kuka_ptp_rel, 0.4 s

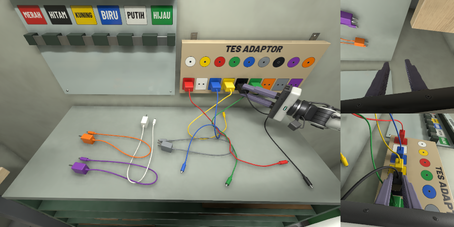R joints 14 80 -39 76 21 50 144, 553 -459 159, 82 57 0, 0 0 100, 23. L joints 83 90 -73 132 -116 66 -130, 483 370 214, 70 2 -71, -3 100 0, 40. Torso joints 377. Base. Head -16 43. Camera 148 -23 502, 70 -20 -68, -28 -96 0

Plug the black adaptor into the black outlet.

R: PTP_REL {A1 3.10, A2 -2.09, A3 -0.65, A4 -2.57, A5 -3.71, A6 0.09, A7 2.86}
R: GRIP(0.2)
L: PTP_REL {A1 -0.03, A2 -0.17, A3 -0.03, A4 -0.14, A5 -0.05, A6 0.04, A7 0.00}
